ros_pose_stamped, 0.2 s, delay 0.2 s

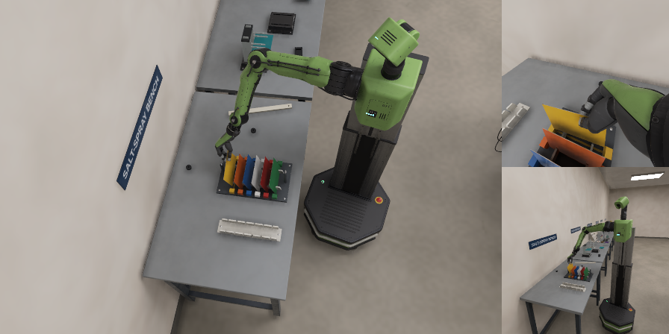R 314 -586 153, 43 35 -83, 29 -93 -24, 0, tips 15 40 124, 21 53 125, 5 52 125, -12 51 122. Base. Camera 1072 -8 1881, -39 -23 -89, -38 92 -8
pose: {position: {x: 0.3136, y: -0.5865, z: 0.1526}, orientation: {x: -0.950, y: -0.114, z: -0.247, w: 0.154}}
gripper: {position: 0.0000}
thumb: {thumb_x: 0.0154, thumb_y: 0.0399, thumb_z: 0.1236}
index: {index_x: 0.0212, index_y: 0.0526, index_z: 0.1248}
middle: {middle_x: 0.0045, middle_y: 0.0520, middle_z: 0.1248}
ring: {ring_x: -0.0121, ring_y: 0.0508, ring_z: 0.1217}
base: {forward: 0.0000, left: 0.0000, turn_left: 0.000}

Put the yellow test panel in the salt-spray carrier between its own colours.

pose: {position: {x: 0.3099, y: -0.5935, z: 0.1489}, orientation: {x: -0.947, y: -0.118, z: -0.257, w: 0.149}}
gripper: {position: 0.0001}
thumb: {thumb_x: 0.0162, thumb_y: 0.0495, thumb_z: 0.1200}
index: {index_x: 0.0206, index_y: 0.0461, index_z: 0.1221}
middle: {middle_x: 0.0038, middle_y: 0.0506, middle_z: 0.1233}
ring: {ring_x: -0.0120, ring_y: 0.0500, ring_z: 0.1214}
base: {forward: -0.0001, left: 0.0000, turn_left: 0.000}
